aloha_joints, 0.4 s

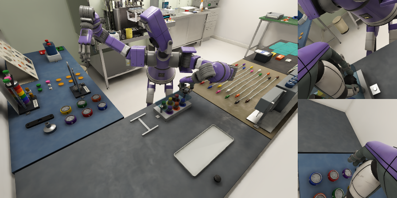R joints 54 118 23 90 -64 90 -169, 403 -418 307, 0 0 -100, 100 0 0, 96, tips 15 -12 123, 21 106 124, 4 106 125, -13 107 122. L joints 133 49 -74 101 136 -100 -70, 421 145 98, 0 0 -100, 68 73 0, 18, tips 22 -31 124, 24 -65 125, 5 -63 124, -10 -43 55. Torso joints 250. Base. Camera 1198 -40 672, -77 -4 -64, -7 100 1
[2.327, 0.862, -1.286, 1.755, 2.365, -1.741, -1.220, 0.19, 0.022, -0.031, 0.124, 0.024, -0.065, 0.125, 0.005, -0.063, 0.124, -0.010, -0.043, 0.055, 0.940, 2.064, 0.404, 1.576, -1.111, 1.577, -2.950, 1.00, 0.015, -0.012, 0.123, 0.021, 0.106, 0.124, 0.004, 0.106, 0.125, -0.013, 0.107, 0.122, 0.250, 0.000, 0.000, 0.000]

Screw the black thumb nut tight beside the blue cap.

[2.324, 0.843, -1.285, 1.741, 2.368, -1.771, -1.260, 0.04, 0.013, -0.044, 0.120, 0.022, -0.057, 0.123, 0.006, -0.058, 0.123, -0.010, -0.043, 0.056, 0.940, 2.063, 0.404, 1.576, -1.111, 1.577, -2.950, 1.00, 0.015, -0.012, 0.123, 0.021, 0.106, 0.124, 0.004, 0.106, 0.125, -0.013, 0.107, 0.122, 0.251, 0.000, 0.000, 0.000]
